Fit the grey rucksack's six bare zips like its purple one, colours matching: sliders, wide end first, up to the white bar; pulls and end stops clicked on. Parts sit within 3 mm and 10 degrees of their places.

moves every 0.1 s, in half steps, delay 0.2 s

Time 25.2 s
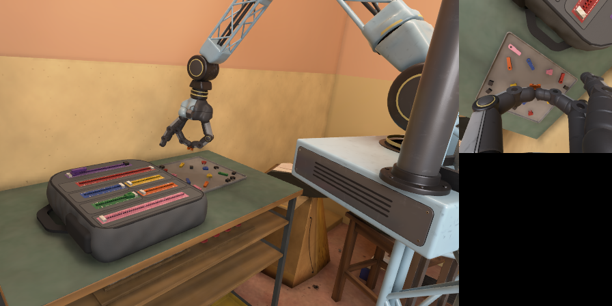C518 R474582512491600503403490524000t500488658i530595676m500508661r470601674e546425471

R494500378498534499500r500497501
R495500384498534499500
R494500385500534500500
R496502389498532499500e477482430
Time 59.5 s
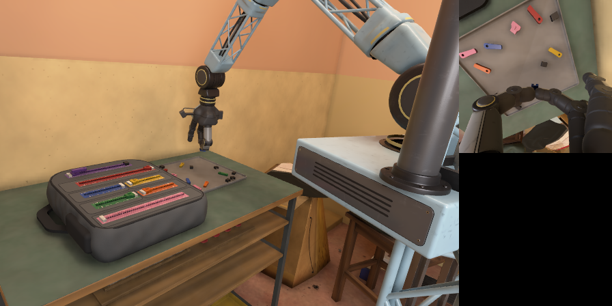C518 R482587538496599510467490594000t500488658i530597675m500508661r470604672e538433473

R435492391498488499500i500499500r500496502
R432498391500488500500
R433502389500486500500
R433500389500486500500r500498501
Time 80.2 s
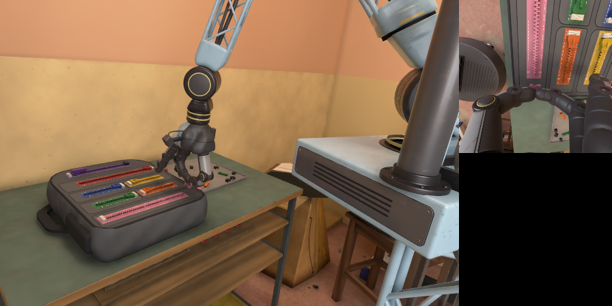C518 R482586446493600507429491570000t500488658i530608670m500509660r470596676e531411426

R500522500
R495510494
R490504487
R485504484
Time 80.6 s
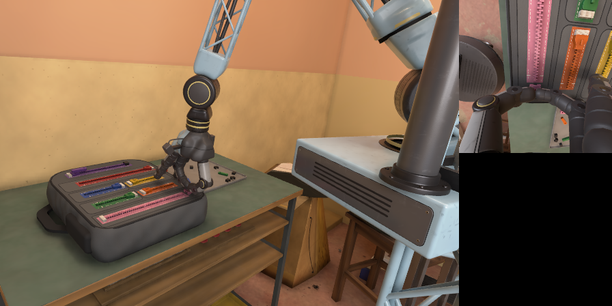C518 R482592446493600507427491568000t500489657i530608670m500509660r470596676e527415427

R482504481
R477502478
R470502470
R457502455
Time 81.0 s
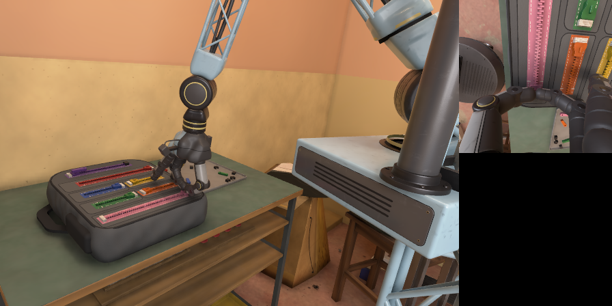C518 R479592443494600506427491568000t500489657i530608670m500509660r470596676e525415425

R443500442
R433500432
R431502428
R431502428e473518459
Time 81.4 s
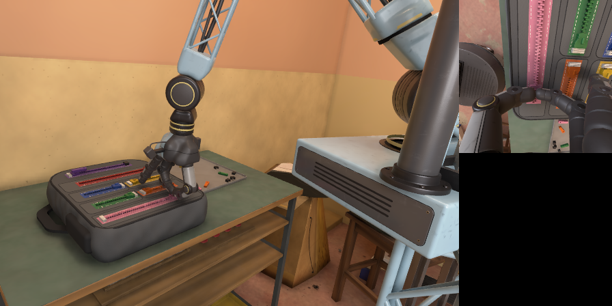C518 R470591433494600507427491568000t500489657i530608670m500509660r470596676e521417417

R430500430e473520462
R432500431
R433500429
R437502435
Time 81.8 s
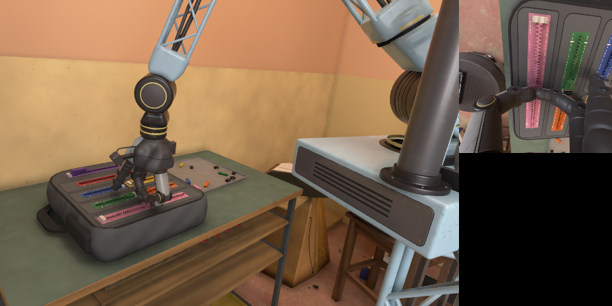C518 R456592419494600507427491568000t500489657i530608670m500509660r470596676e515421408

R447500445m500489494r500499500
R462500461
R476500475
hold
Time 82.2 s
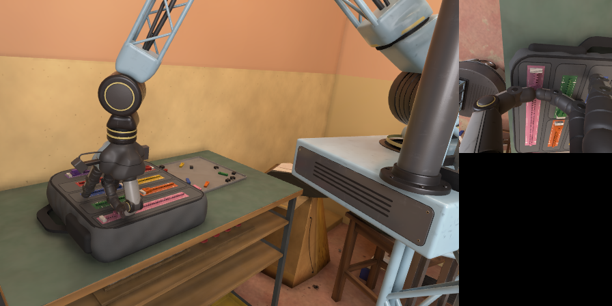C518 R443592407494600507427491568000t500489658i530608670m500509660r470595676e511425401

R497500498
hold
hold
hold
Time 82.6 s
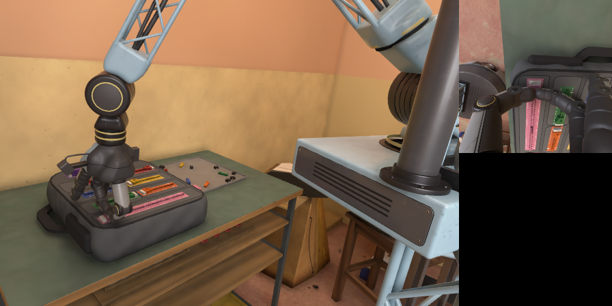C518 R441591405494600507427491568000t500489658i530608670m500509660r470595676e510426400

Rt500503499m500495497
Rt500500499m500499500
Rt500499500m500501500
Rt500497500i500507495m500504500r500512494
Rt500495500i500509494m500505499r500517491
Rt500496500i500508494r500517490
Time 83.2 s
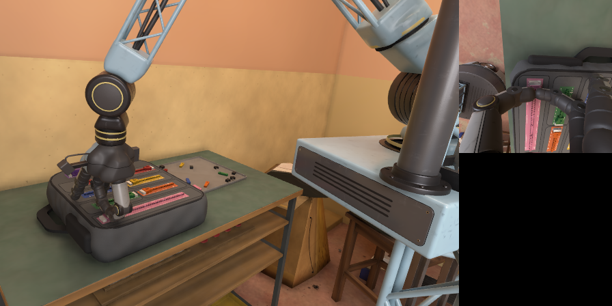C518 R441592405493600507427491568000t500488658i530608670m500509661r470595676e511426400

Ri500507495r500513491
Rm500501500r500511492
Ri500506495r500508494
Ri500506495r500506495
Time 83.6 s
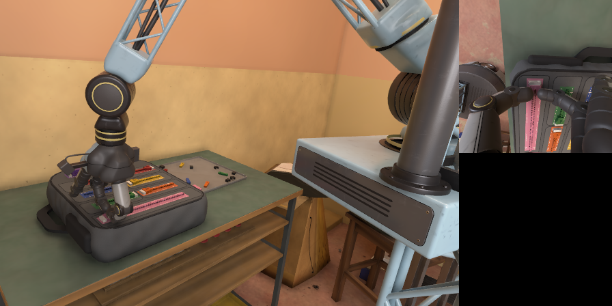C518 R441592405493600507427491568006t500484658i530617664m500514660r470615665e511426400

Rr500504496
Ri500502498r500504497
hold
R502488501t500497500i500501499m500503500
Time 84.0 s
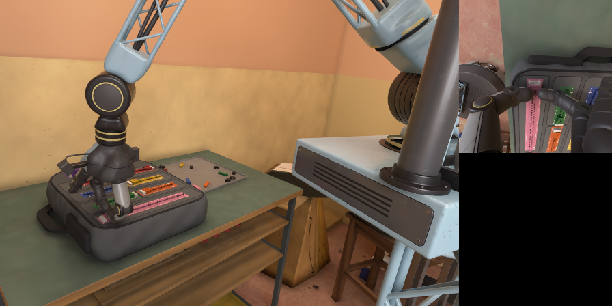C518 R441592405493600507427491568007t500484657i530623658m500514660r470622659e511426400

R505468506499502502500i500503497
R516454529499508502500t500497500m500504500
R533454565500518500500t500497500
R547468593500526500500i500504496
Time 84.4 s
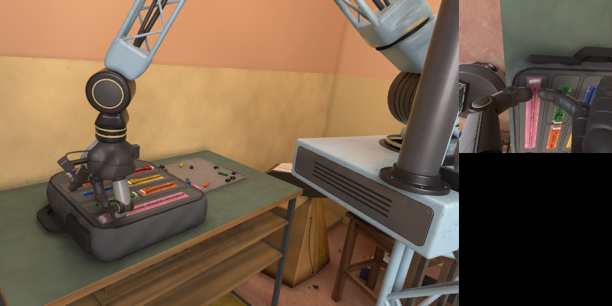C518 R442588406493600506428490569011t500482657i530622659m500516660r470625657e514422402

R556484608500530500500
R560496613502530501500
R559500615503530500500
R557500613501532498500
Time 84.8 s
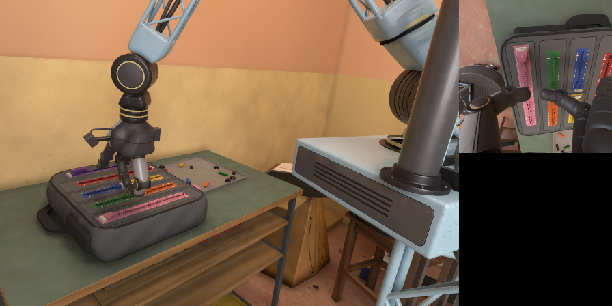C518 R450582422494599508440490579015t500480657i530622659m500518660r470625657e520417408

R557500613500532500500
R559500615502530501500
R560500613503530500500
R557500613503532500500
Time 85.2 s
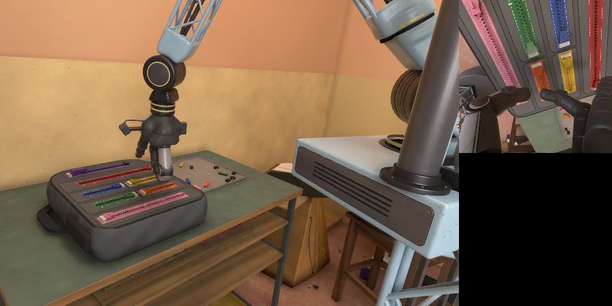C518 R464582448495599510462489592015t500479657i530622659m500518660r470624657e525414420

R557500613501532498500
R560500613501530498500
R560500613503530500500
R557500613502532501500
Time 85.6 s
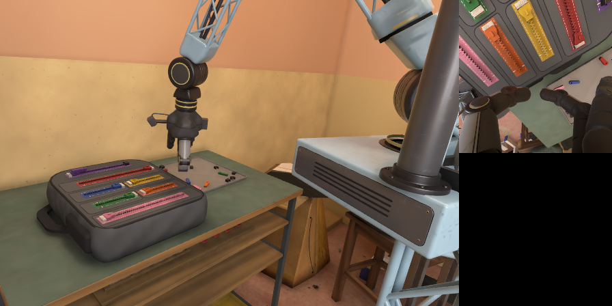C518 R476582472498599511483489598015t500479657i530622659m500518660r470624657e528414430

R557498613502532501500
R559498615503532500500
R558500612503530500500
R556504612503530500500
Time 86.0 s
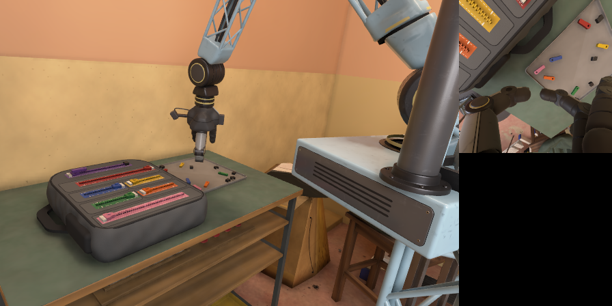C518 R489582495500599512506488599015t500479657i530622659m500518660r470624657e532416442

R557510611501530498500
R553522605501528498500
R550540596503526500500
R541562581503522500500
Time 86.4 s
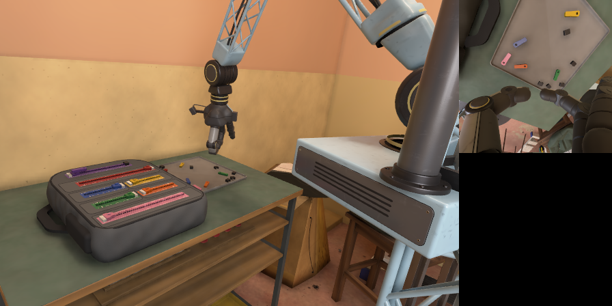C518 R500583518504599512527487595015t500479657i530622659m500518660r470625657e533421454

R528582559502516501500
R518586536502510501500
R508572516
R502544501
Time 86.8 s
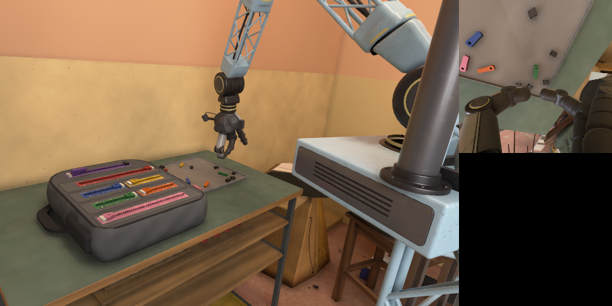C518 R508595533506599512540487591015t500479657i530622659m500518660r470625657e531430464

R498518499
hold
hold
hold
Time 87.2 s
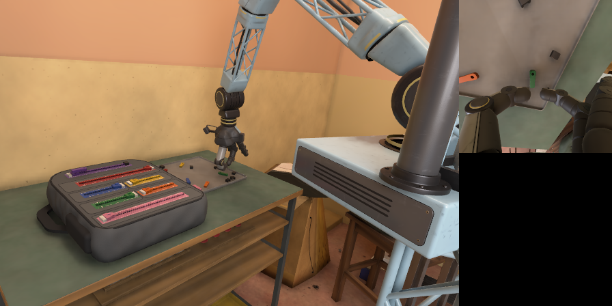C518 R509606535506599512541486590015t500479657i530622659m500518660r470624657e528438469

hold
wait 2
R500518497
R500536497
R500544497
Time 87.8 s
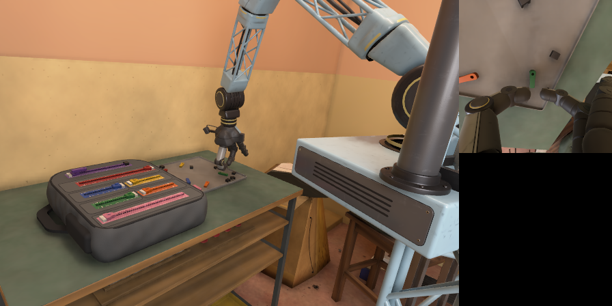C518 R509606534505599513541486590015t500479657i530622659m500518660r470624657e528438469

R500534500
R500518500
R502506501
hold
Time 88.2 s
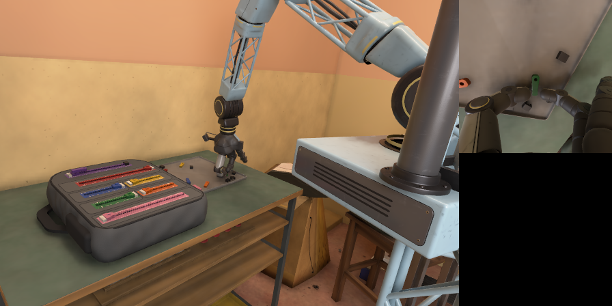C518 R509613534506599513541486590015t500479657i530622659m500518660r470624657e526443472

Rt500502500i500503498m500499500
Rt500505500m500495500
hold
Rt500504500m500495500
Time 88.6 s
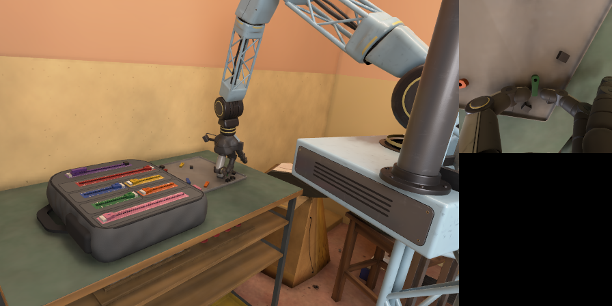C518 R509614534505599513541486590014t500480657i530623658m500518660r470624657e526443472

Rt500503500m500495500
Rt500503500m500495500
Rt500501499i500499501m500496498
Ri500497503m500496497r500498501
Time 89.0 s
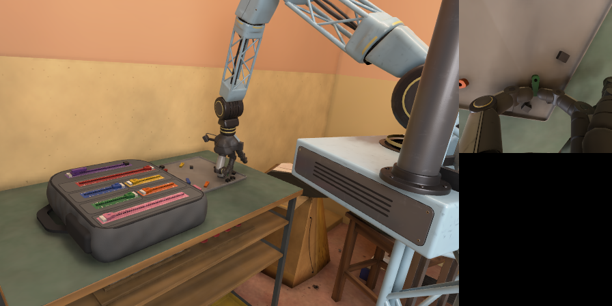C518 R509613534505599513541486590005t500484658i530624657m500513661r470624657e526443472

Rt500503498i500495504m500494497r500497502
Ri500495504m500495498r500498502
Rr500497503
Ri500498502r500496504
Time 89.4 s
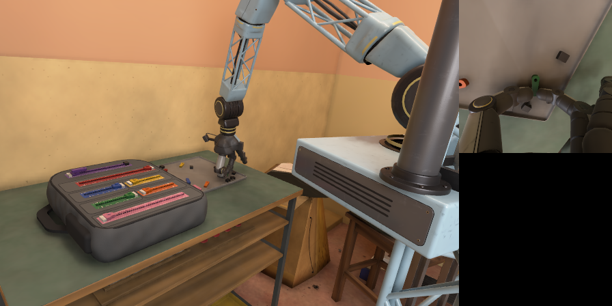C518 R509613534505599513541486590004t500484658i530620661m500512660r470622659e526443472

Rt500505498i500498502m500494497r500498502
R500500500
R500490500i500498502m500492496
R500476500
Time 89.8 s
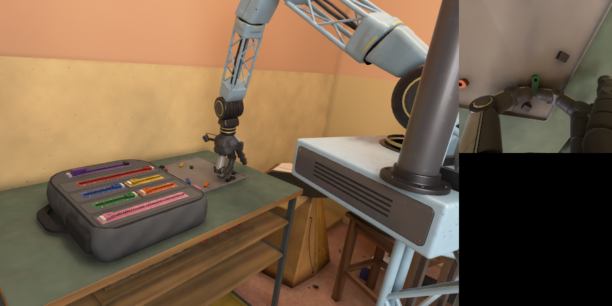C518 R509613534505599513541486590004t500484658i530618663m500512660r470619662e526443472

R500452497t500506496i500499500m500491495r500499500e515466484
R496432495500498500500t500507496i500501499m500490495r500499501e520452473
R488410483500494500500e525436456
R478400466500488500500t500508496m500488494r500496503e526428442
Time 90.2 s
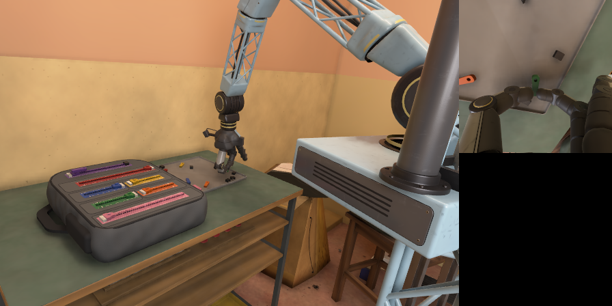C518 R508605534505599513541486590004t500484658i530614666m500512660r470618662e529437469

R465406443498482499500t500508495i500503497r500499501e521430433
R454424425500474497500t500509495m500487493r500499500e512440431
R440450410500468497500i500503498m500486492r500499501e502456434
R435470401498466499500e494468438
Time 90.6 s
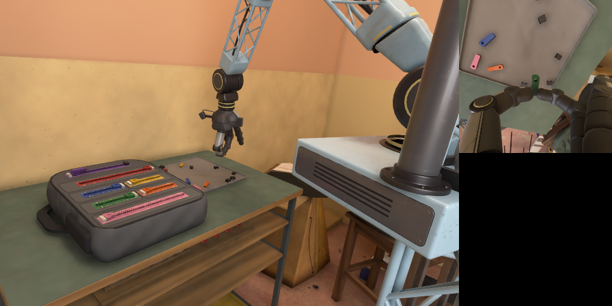C518 R503588525504599513532486594004t500484658i530614666m500512660r470617664e533425459

R433488399498466499500t500510494i500504497m500484491r500496503e487480445
R433498397500464500500t500511493i500502498r500499500e483486450
R433500397500464500500i500501499m500483490r500501499e483490452
R434500398500464500500t500512493i500501499m500482490r500498501e485494454
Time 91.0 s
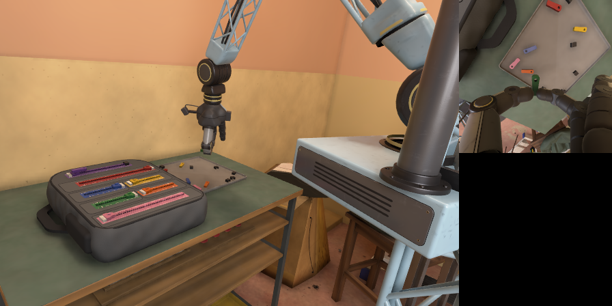C518 R488582503501599515505485599004t500484658i530615665m500512660r470613666e531417443

R432500398497464500500i500502498m500481489r500495503e484496455
R434502398497464500500e483498457
R433500397500464500500t500513491i500503498m500480487r500495503e483498457
R434500398500464500500e481500458
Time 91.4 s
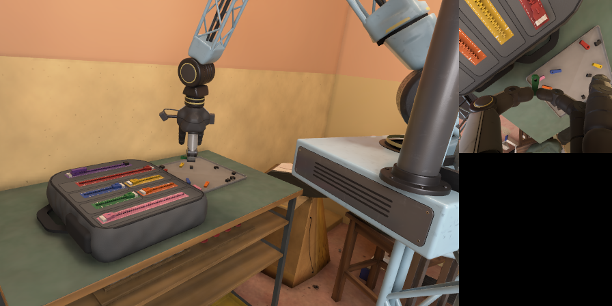C518 R476582484498599514482486597004t500484658i530611668m500511661r470611667e528416436

R434500398499464502500e481502458
R434500398499466502500t500515490i500501499m500478486r500498502e482504461
R434500398500466500500
R432498398500464500500m500477485r500497502
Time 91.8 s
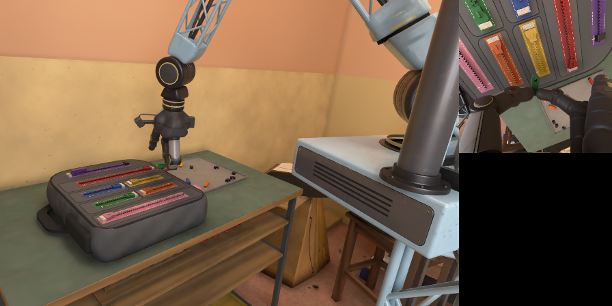C518 R460582460494599513455486588004t500484658i530614666m500511661r470608670e523417424

R435500401500464500500t500516489i500498502m500477484r500499500
R440500407499468502500i500496502m500476484r500499500
R456506429499476502500t500517489m500475483r500498501
R471512456499484502500
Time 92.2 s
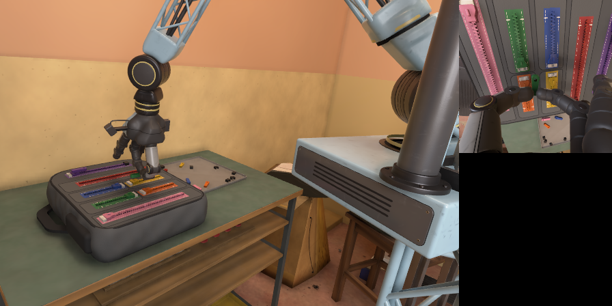C518 R446582440491599511434486574003t500484658i530612668m500511661r470605671e519419416

R486510479t500518488i500494503m500474482r500497501
Rt500518487i500493504m500473481r500498501
hold
Rt500519487i500496502m500472480r500499501
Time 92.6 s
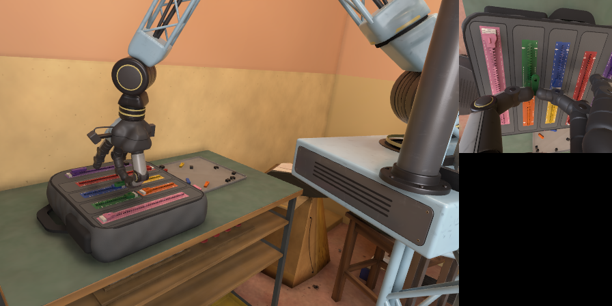C518 R442584434490599510429486569003t500485659i530605671m500512661r470602672e516421414

hold
Rt500519486i500497501m500471479r500498501
Ri500498501m500470478r500498501
Rt500520485m500470477r500498501
hold
Rt500521484i500498501m500469476r500498501
R503502500500498500500
R506516495500496497500i500498501m500468475r500497501
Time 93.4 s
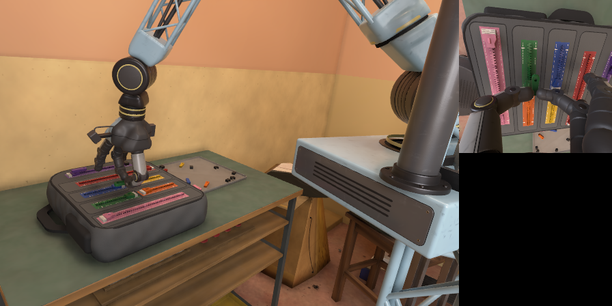C518 R442584434490599510429486569003t500485659i530599674m500512661r470600674e516421415

R512532491500494497500t500522483i500498501m500467474
R509538492
R506532495i500498501m500466473r500498501
R503528500
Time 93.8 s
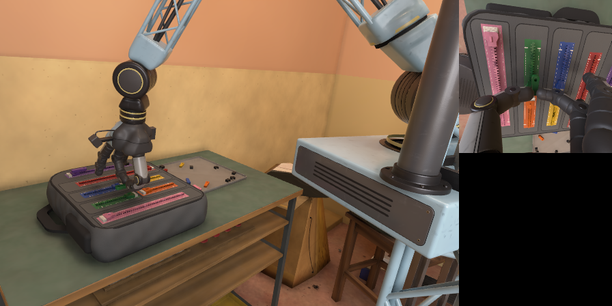C518 R443587433491599509428487568003t500485659i530598675m500512661r470597675e515422415

R502530501
R502530501
Rt500522485i500498501
R502526501
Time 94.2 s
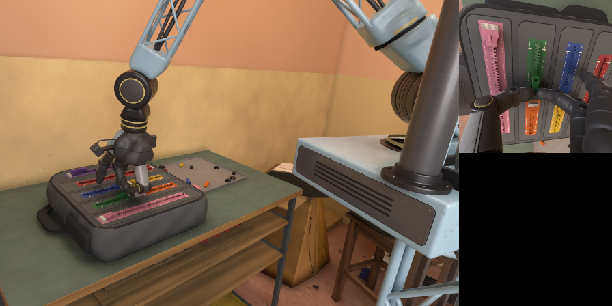C518 R444591432490599509427486567004t500485657i530596675m500513660r470595676e512425415

hold
hold
R502516501
R502508501
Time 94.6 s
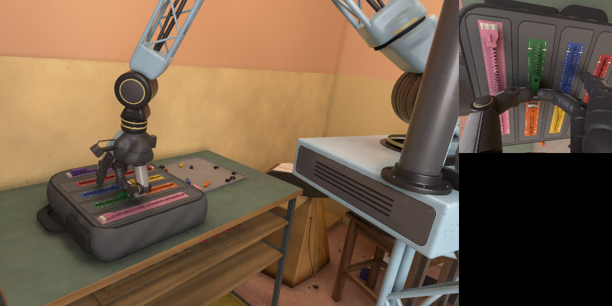C518 R444591432490599509427486567004t500485657i530595676m500513659r470595676e512425415

R502498501
R502492501
R502492501
hold
